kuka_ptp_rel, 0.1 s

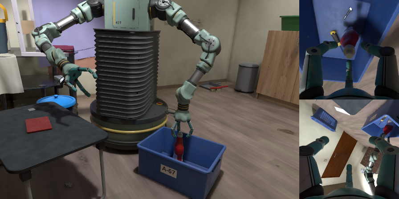R joints 51 42 -82 96 -83 21 37, 511 -37 499, 30 83 -47, -94 34 0, 109, tips 0 -63 147, 54 31 147, -54 32 147. L joints 39 56 -108 86 -142 39 -111, 271 396 214, 0 0 -100, -94 -35 0, 66, tips 0 41 146, 35 -20 146, -35 -20 146. Torso joints 53. Camera 1393 482 775, -92 -22 -31, -25 97 4

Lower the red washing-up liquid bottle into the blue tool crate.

R: GRIP(109.9)
L: PTP_REL {A1 0.99, A2 1.44, A3 -0.06, A4 2.66, A5 -0.80, A6 1.58, A7 0.07}
